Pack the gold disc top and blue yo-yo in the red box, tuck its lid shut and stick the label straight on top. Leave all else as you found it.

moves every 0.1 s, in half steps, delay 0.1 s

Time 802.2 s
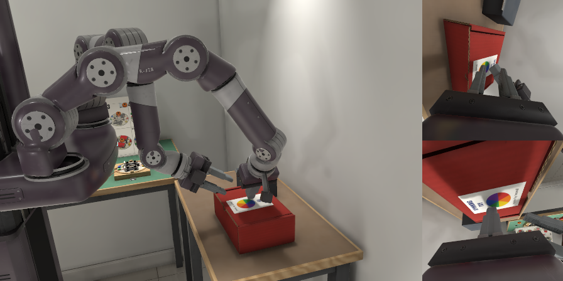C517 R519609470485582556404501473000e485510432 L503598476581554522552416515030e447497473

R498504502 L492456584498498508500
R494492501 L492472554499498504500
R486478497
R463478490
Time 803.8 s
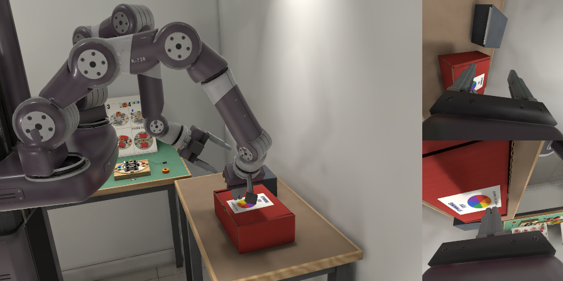C517 R512603464485582556404500473033e480500428 L501589498578559521557419516079e448487489

R526434426500500500540 L492490558
R529434422500500500538 L492490558
R529436422 L492490558
R526440426 L492490554
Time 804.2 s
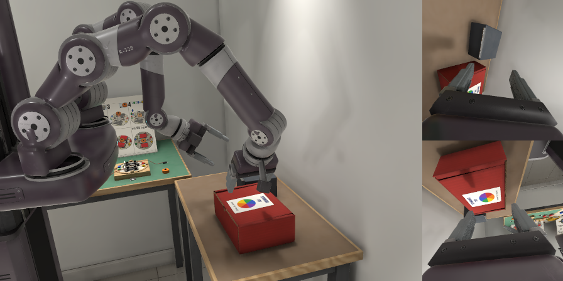C517 R518589448486582556403501474080e478493418 L499587511578559521557419516079e449485499

R514462456 L495494534
R505486485
R500498498 L498498502
hold
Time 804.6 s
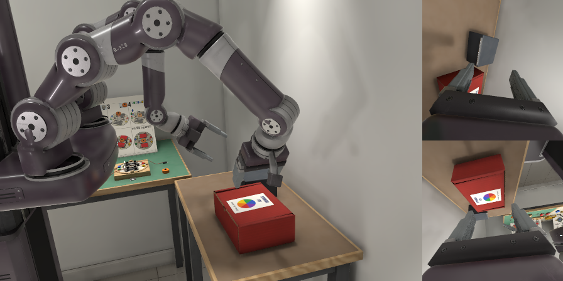C517 R520584442485582556404501474080e477492415 L499587515578559521557419516079e449484503

hold
hold
R498498502
R499498504
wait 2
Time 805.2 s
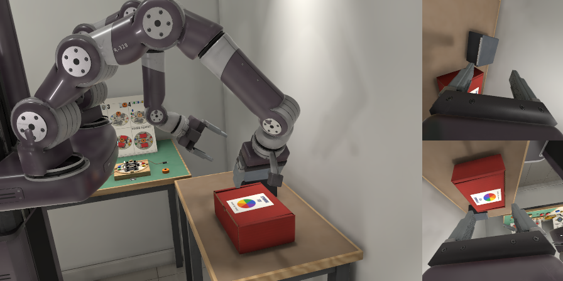C517 R520584442485582556404501474080e477492415 L499587515578559521557419516079e449484503

hold
hold
hold
hold
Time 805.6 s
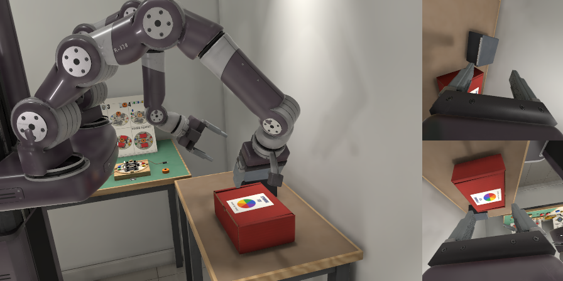C517 R520584442485582556404501474080e477492415 L499587515578559521557419516079e449484503

hold
hold
hold
hold
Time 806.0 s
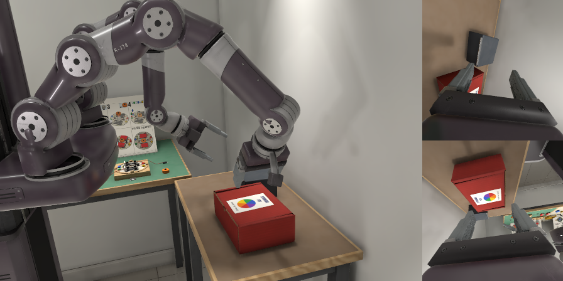C517 R520584442485582556404501474080e477492415 L499587515578559521557419516079e449484503

done
